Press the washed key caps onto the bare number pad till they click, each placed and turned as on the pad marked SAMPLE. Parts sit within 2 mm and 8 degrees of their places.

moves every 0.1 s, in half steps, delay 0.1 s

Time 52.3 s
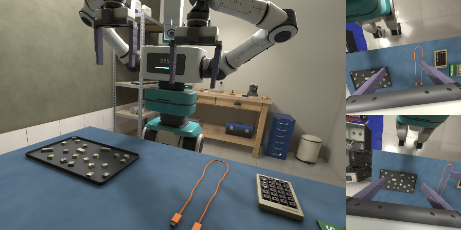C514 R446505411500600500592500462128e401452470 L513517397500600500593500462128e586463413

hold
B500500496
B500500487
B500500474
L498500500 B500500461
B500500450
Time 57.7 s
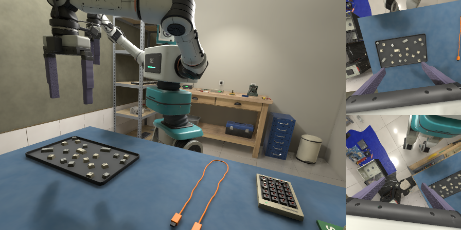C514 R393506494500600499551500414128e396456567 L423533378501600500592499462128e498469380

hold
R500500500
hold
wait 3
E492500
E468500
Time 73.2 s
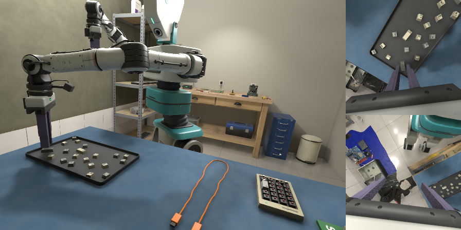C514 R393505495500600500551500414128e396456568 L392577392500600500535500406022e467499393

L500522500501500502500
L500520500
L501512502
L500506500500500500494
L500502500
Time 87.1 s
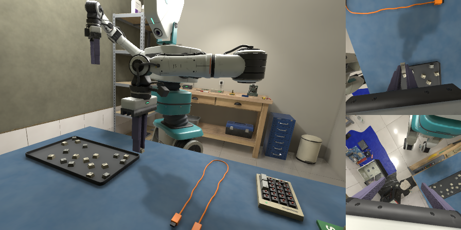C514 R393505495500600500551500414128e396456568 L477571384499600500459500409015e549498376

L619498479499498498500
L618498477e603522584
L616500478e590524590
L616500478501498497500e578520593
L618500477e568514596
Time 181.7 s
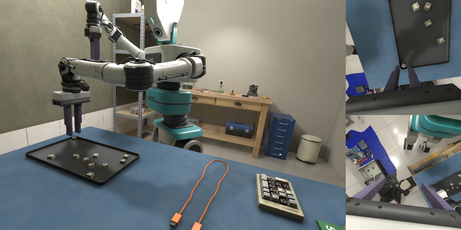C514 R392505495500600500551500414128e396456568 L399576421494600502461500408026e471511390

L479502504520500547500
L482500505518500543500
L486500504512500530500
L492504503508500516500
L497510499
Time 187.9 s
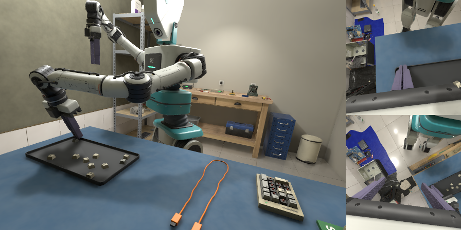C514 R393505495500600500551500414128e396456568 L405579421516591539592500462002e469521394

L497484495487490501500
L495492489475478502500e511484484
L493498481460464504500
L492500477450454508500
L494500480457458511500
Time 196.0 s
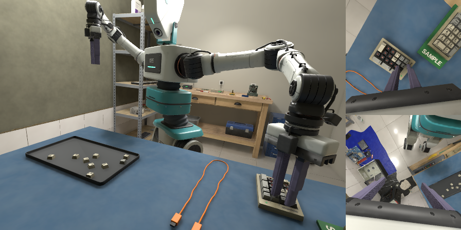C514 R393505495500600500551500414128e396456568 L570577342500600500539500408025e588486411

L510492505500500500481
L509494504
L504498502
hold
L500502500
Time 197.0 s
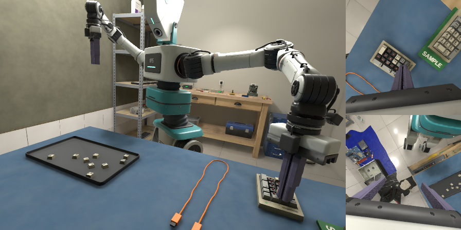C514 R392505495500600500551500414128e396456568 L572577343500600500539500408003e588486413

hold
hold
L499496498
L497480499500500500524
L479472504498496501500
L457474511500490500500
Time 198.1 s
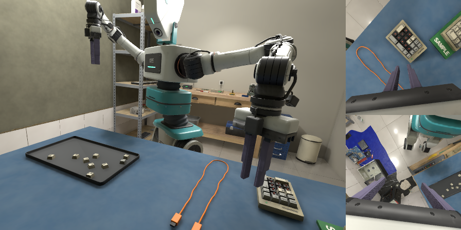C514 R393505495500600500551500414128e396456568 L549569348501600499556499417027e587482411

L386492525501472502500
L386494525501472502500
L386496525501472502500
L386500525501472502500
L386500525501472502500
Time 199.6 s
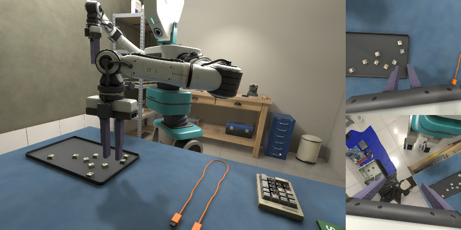C514 R393505495500600500551500414128e396456568 L455571368501600500598500482027e532509372

L430522516498486501500
L450520510498492501500
L471516507
L485510502
hold
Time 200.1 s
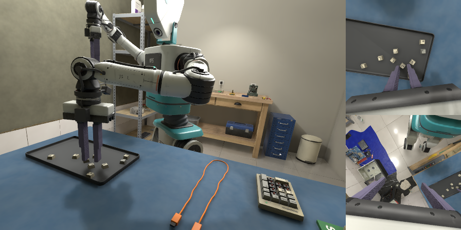C514 R393505495500600500551500414128e396456568 L440577372501600500600499491027e515515373

L498500501501500502500
L500500500
hold
hold
L500510500
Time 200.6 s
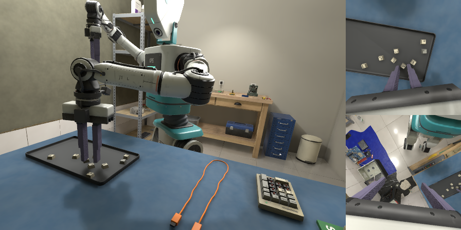C514 R393505495500600500551500414128e396456568 L440577372500600500600500491027e515515373

L500518500
L500520500
L500514500
L500510500
L498506501500500500473
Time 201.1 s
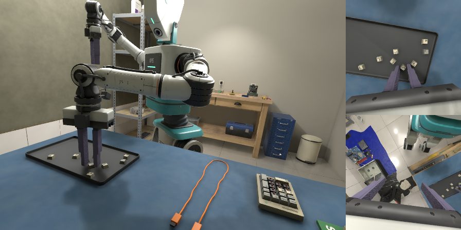C514 R393505495500600500551500414128e396456568 L440581372500600500600500491027e515517373

hold
L500500500
hold
L500496500
L500482500
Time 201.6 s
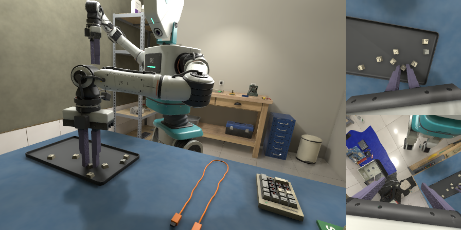C514 R393505495500600500551500414128e396456568 L440581372500600500600500491021e515517373

L504468500
L521470496500504500500
L543480494500510500500
L570486491500516500500
L590486488500522500500
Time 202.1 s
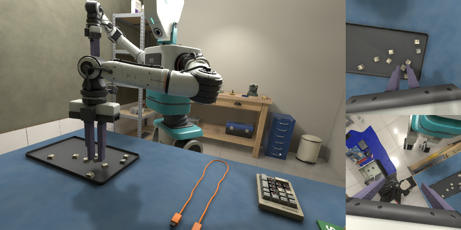C514 R393505495500600500551500414128e396456568 L446575371500600500599500486021e519514372

L603488487502526499500
L611490484501528497500
L612492483502528499500
L612492483502528499500
L612494483502528499500
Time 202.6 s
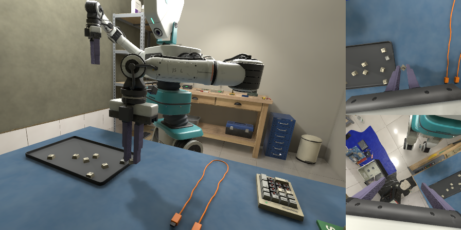C514 R393505495500600500551500414128e396456568 L475572367499600500592501462021e547504376

L612496486501528497500
L612498486499528498500e582444559
L612498483500528500500e577452565
L612498483502528499500
L612500483502528499500
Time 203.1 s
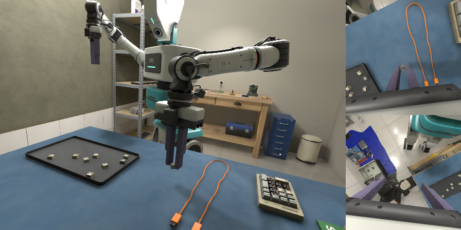C514 R393505495500600500551500414128e396456568 L506571362499600500579500439021e572489391

L614500485499528498500
L614500485499528498500
L612502483499528498500e537484562
L612502483500528500500
L612504483500528500500
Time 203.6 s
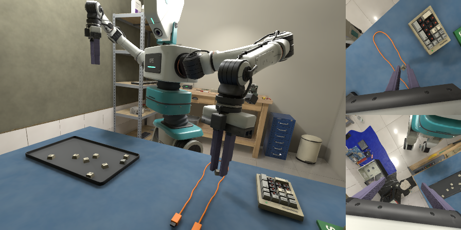C514 R393505495500600500551500414128e396456568 L537571358499600500560500420021e585480409

L611506484499528498500
L605506486501524497500
L593506486501520497500
L574508489499516498500
L555508494499510498500
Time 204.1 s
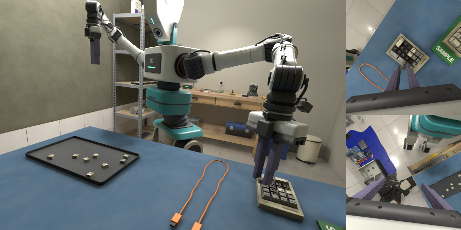C514 R393505495500600500551500414128e396456568 L565573354500600500541501409021e590479420

L533506496
L517504497
hold
hold
hold
hold
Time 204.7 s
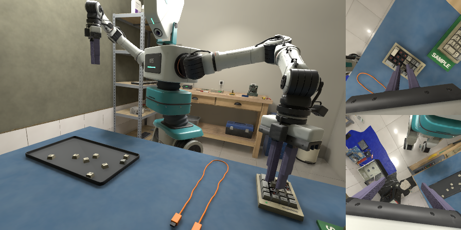C514 R393505495500600500551500414128e396456568 L571574353500600500539500408021e591480421

hold
L500506500
L500512500
L500514500
L500510500500500500510
L500504500500500500504
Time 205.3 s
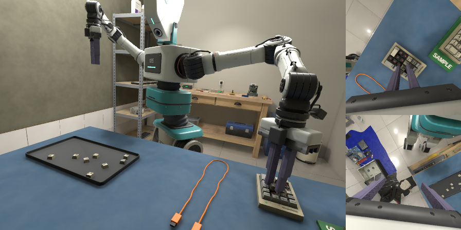C514 R393505495500600500551500414128e396456568 L571576353500600500539500408021e591481420

hold
hold
hold
L498496501
L498492501500500500482
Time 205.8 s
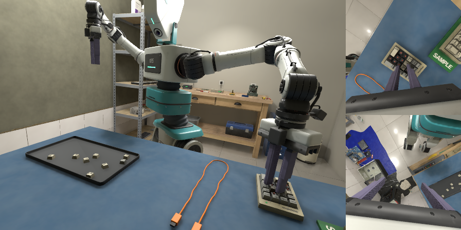C514 R393505495500600500551500414128e396456568 L571577353500600500539500408025e591481420

L500494500
hold
hold
hold
L500506500
L500512500
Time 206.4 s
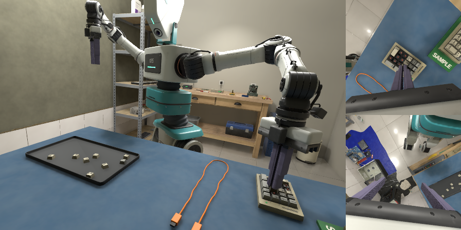C514 R393505495500600500551500414128e396456568 L571576353500600500539500408004e591481421

L500514500
L500516500
hold
L500514500501500502500
hold
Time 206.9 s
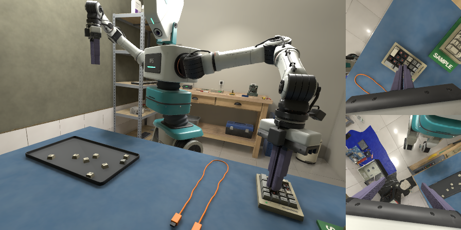C514 R392505495500600500551500414128e396456568 L571577354500600500539500408004e590481420

hold
L500496500
L497480499500500500520
L478470499500496500500e500494504
L456472504500490500500
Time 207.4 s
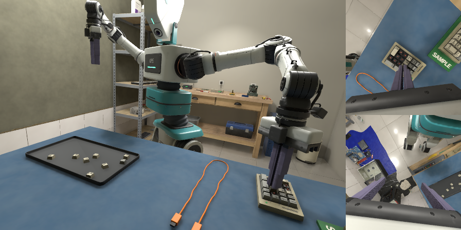C514 R393505495500600500551500414128e396457568 L570574353500600500539500408004e591481421

L427476504500486500500
L405480503500482500500
L389482504500478500500
L383486506500476500500
L381490507501476502500
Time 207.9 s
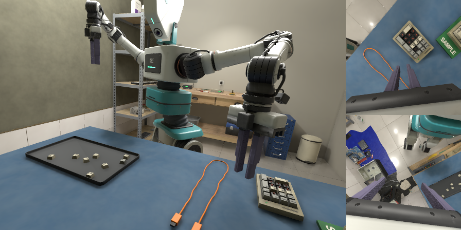C514 R393505495500600500551500414128e396456568 L546568355500600499554499416024e587478415

L379492508501476502500e468522438
L378494506501476502500
L378498506501476502500
L378500506500476500500
L378502506500476500500
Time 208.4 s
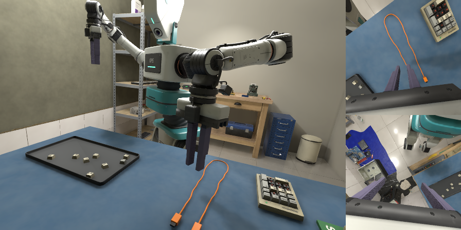C514 R393505495500600500551500414128e396456568 L513567356500600500571500430024e577483398

L380504505501476502500
L380506505499476503500
L379508508498476501500
L379510508500476500500
L380512505500476500500
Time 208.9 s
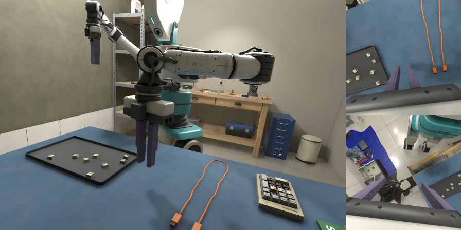C514 R393505495500600500551500414128e396456568 L480568358500600500585500448024e555499379

L380516505498478501500e390550472
L390522506498480501500e397536483
L402522505498484501500
L425524505499488503500
L447522503
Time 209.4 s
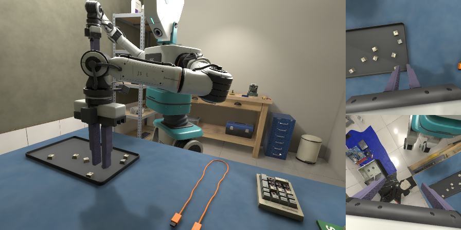C514 R393505495500600500551500414128e396456568 L451573360501600500593499465024e526513372

L469516500498498501500
L485510498
L494506499
hold
hold
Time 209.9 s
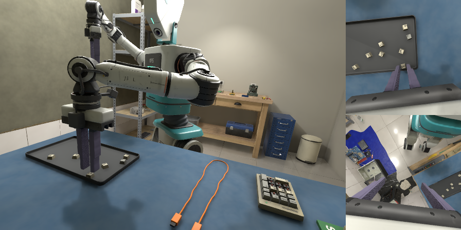C514 R393505495500600500551500414128e396456568 L445576360500600500594500467024e518516373

hold
hold
L500510500
L501520502
L501524502
L500522500
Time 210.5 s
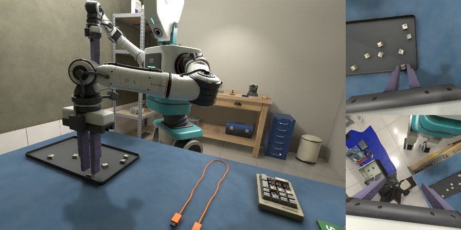C514 R393505495500600500551500414128e396456568 L445579360500600500594500466024e519516373

L500516500
L500508500501500502492
hold
hold
hold
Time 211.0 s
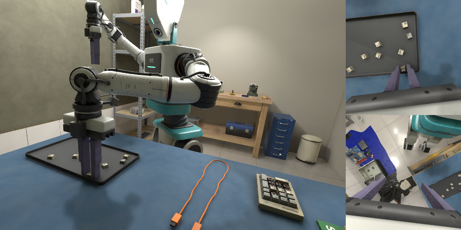C514 R393505495500600500551500414128e396456568 L445582360500600500594501467024e519518373

L500500500
hold
L500502500500500500495
hold
L500504500500500500492
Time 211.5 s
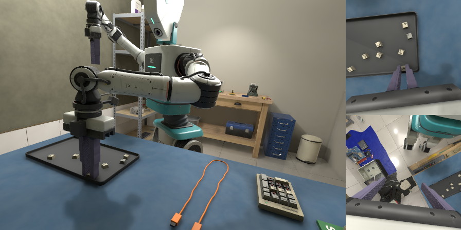C514 R393505495500600500551500414128e396456568 L445582360499600500594501467016e519517373

L500504500499500498492
L501508502499500498493
L501508502502500499493
L501508502502500499493
hold
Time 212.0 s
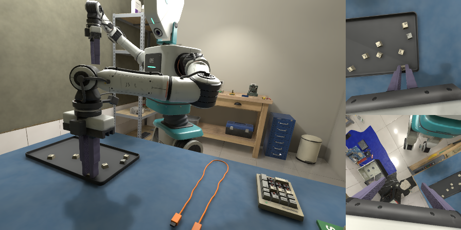C514 R393505495500600500551500414128e396456568 L445581360500600500594500467014e519517373

L501508502500500500500
hold
hold
L501486502
L506466501
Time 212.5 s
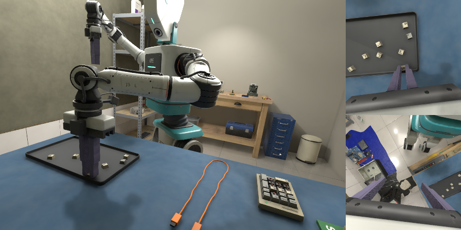C514 R393505495500600500551500414128e396456568 L445581360500600500594500467014e519517373

L521464499500506500500
L544478498500516500500
L573484496500526500500
L594486495502534499500
L608488495502538499500
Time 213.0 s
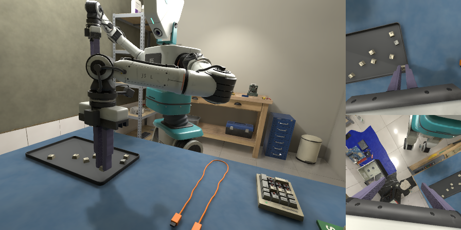C514 R393505495500600500551500414128e396456568 L457574359499600499588500453014e529513372

L616490496502540499500
L617492494502540499500
L617494497502542499500
L617496497502542499500
L617496494500542500500e582432559
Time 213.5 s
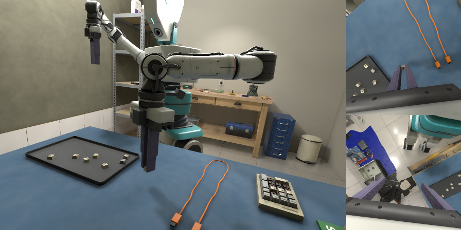C514 R393505495500600500551500414128e396456568 L488572358499600500564500423014e557498380

L617496494500542500500e574440564
L617498494499540498500e563446566
L617500494499540498500e554452567
L618500496502542499500e547462567
L617500494502542499500
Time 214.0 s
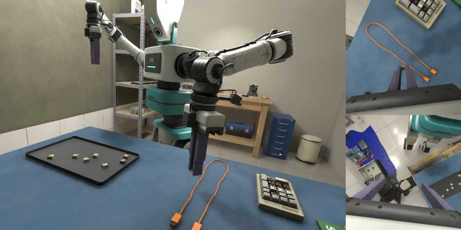C514 R393505495500600500551500414128e396456568 L520571357499600500530500405014e577482398

L617502494499542498500
L617502494499542498500
L618502496499542498500
L617504494500544500500
L616506496500542500500
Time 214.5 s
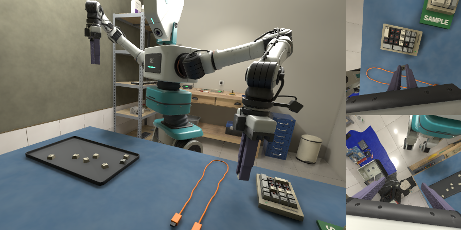C514 R393505495500600500551500414128e396456568 L553572356499600500491500400014e587476415

L608508495499536498500
L598508495499530498500
L578508496499522498500
L556508498499514498500
L532504499
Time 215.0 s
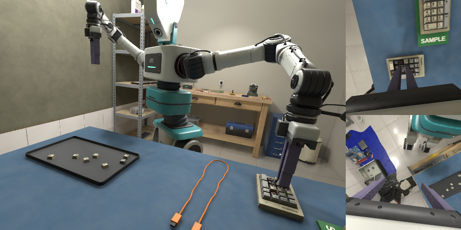C514 R393505495500600500551500414128e396456568 L578574354499600500464499407014e591479423

L517502501
L507502500
hold
hold
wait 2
L499504498502502499500
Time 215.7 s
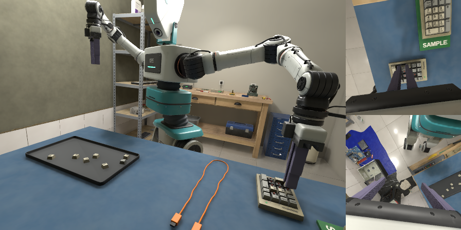C514 R393505495500600500551500414128e396456568 L582574354499600500463500407014e592480424

L501510497
L502512499
L500508500500500500510
L500504500500500500505
hold
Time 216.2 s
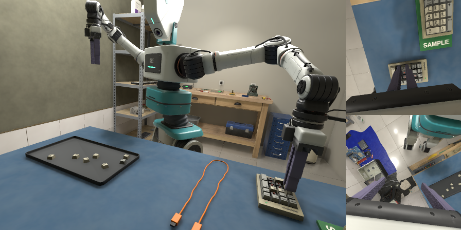C514 R393505495500600500551500414128e396456568 L582576354500600501462501408014e591480423

hold
hold
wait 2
L498496501
L498492501500500500487
L498494501
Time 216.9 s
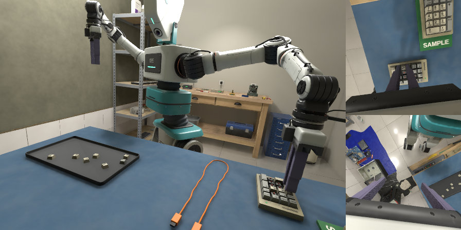C514 R393505495500600500551500414128e396456568 L582576354500600501462500408019e591480423

hold
L500500500
hold
L500506500
L500512500
L500516500
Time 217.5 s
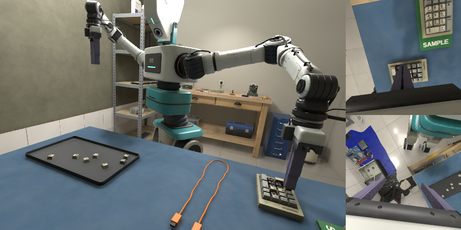C514 R393505495500600500551500414128e396456568 L582576354500600501462501408003e591480423

L500514500
hold
L500514500
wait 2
L500496500
L497478499500498500523
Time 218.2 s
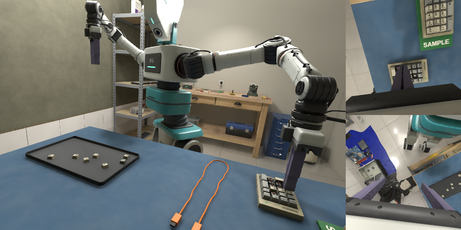C514 R392505495500600500551500414128e396456568 L582577354500600500462500407003e591481423

L479468504500488500500
L457472515500474500500e498482508
L433478521500458500500e496480505
L412480525500444500500
L396482530500434500500
